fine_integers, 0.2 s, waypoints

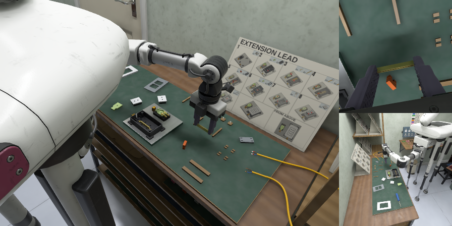R 567 -261 90, 1 1 -100, -39 -92 -1, 51. Base. Camera -12 -348 636, 71 26 -65, 37 -93 2
56681,-26124,8954,-30694,6205,-153,5078,0,0,0

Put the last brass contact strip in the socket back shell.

56291,-19236,8854,-30649,6193,-54,4078,-12,0,0
